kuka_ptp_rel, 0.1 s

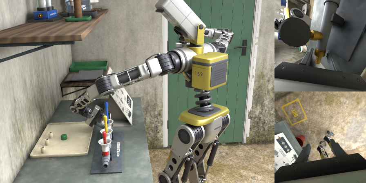R joints 110 69 -89 127 -72 101 106, 327 -260 1088, 0 0 -100, -72 -69 0, 66. L joints 61 59 -95 56 130 -100 -53, 325 377 828, -55 -61 -58, 37 44 -82, 46. Torso joints 436. Base. Camera -946 1242 1529, 72 -62 -32, -66 -75 -3

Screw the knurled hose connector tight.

R: PTP_REL {A1 0.02, A2 0.06, A3 0.02, A4 0.08, A5 0.02, A6 0.00, A7 0.02}
L: PTP_REL {A1 0.77, A2 1.89, A3 -0.03, A4 3.90, A5 -1.51, A6 2.66, A7 2.00}
